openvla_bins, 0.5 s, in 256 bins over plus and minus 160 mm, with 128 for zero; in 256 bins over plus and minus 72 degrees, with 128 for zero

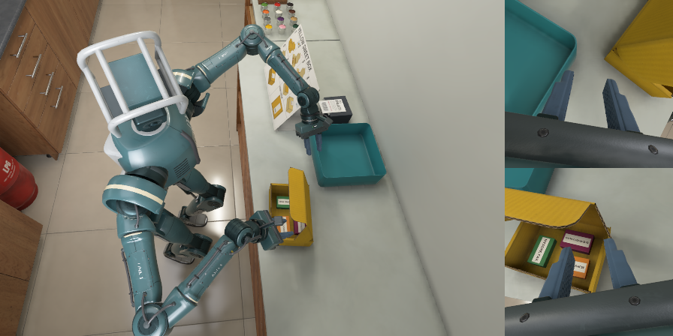R 107 193 965, 69 8 72, 41 77 -49, 36. L 237 -70 1155, 20 85 50, -91 35 -23, 36. Base. Camera 1142, 6 -49 -87

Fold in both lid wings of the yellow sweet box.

146 156 94 125 114 117 83 63 125 81 117 122 90 83 128 128 128
